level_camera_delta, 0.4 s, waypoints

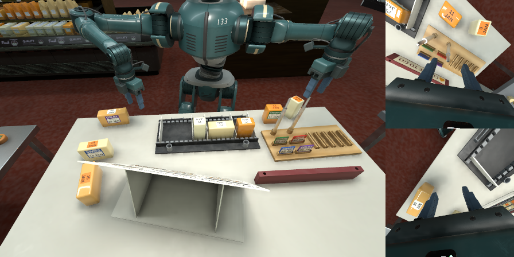R -253 454 580, 1 100 0, 84 -1 -54, 57. L 427 364 516, 0 100 0, 91 0 41, 57. Base. Camera 595, -1 73 69, 100 2 0

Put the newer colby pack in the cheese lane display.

R402507521500567501500 L500500500 B500500500
